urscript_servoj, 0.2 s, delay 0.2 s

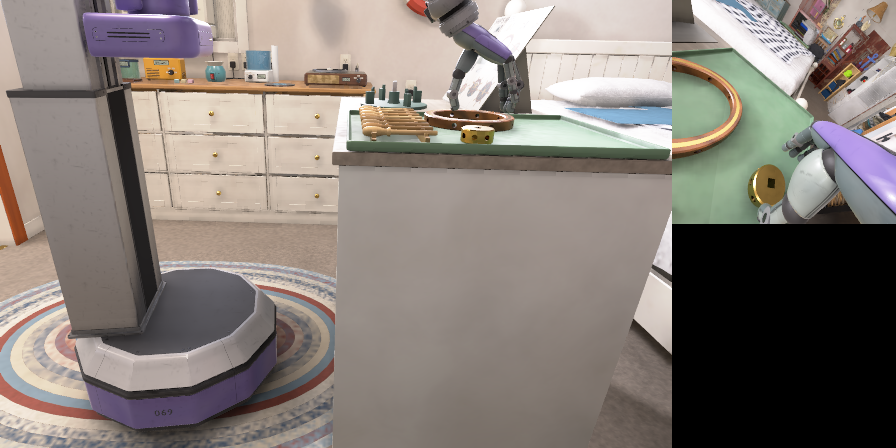R joints 40 84 220 21 -53 -37, 695 -453 934, -1 0 -100, 98 -19 -1, 74, tips 15 3 122, 21 92 122, 4 92 123, -12 93 120, -28 92 103. Torso joints 712. Base. Camera 332 -1190 1020, 13 91 -39, 99 -13 2
servoj([0.6953, 1.4625, 0.220, 0.3631, -0.9221, -0.6406])
rq_move(52)
set_thumb([0.015, 0.003, 0.122])
set_index([0.021, 0.092, 0.122])
set_middle([0.004, 0.092, 0.123])
set_ring([-0.012, 0.093, 0.120])
set_little([-0.028, 0.092, 0.103])
set_torso([0.712])
set_base([0.000, 0.000, 0.0000])

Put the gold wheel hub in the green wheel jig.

servoj([0.6882, 1.4432, 0.224, 0.3632, -0.8934, -0.6362])
set_base([0.000, 0.000, 0.0001])
